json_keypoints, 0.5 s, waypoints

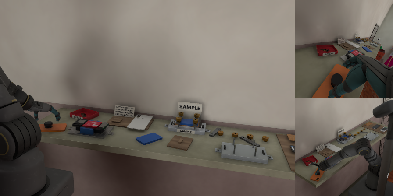R 466 178 53, 48 13 -87, 34 -94 4, 73, tips 13 -5 104, 18 78 106, 3 83 105. Base. Camera -526 -501 512, 93 23 -30, 24 -97 2
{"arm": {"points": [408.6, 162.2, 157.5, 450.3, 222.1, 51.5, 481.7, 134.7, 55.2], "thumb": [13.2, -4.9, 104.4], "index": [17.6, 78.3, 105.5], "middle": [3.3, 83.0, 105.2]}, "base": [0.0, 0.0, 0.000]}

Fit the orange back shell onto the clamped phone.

{"arm": {"points": [416.2, 163.4, 128.6, 461.5, 212.6, 23.1, 485.5, 147.5, 25.9], "thumb": [12.2, 8.1, 104.6], "index": [17.6, 68.4, 105.2], "middle": [3.4, 70.6, 105.2]}, "base": [-0.2, 0.0, 0.000]}
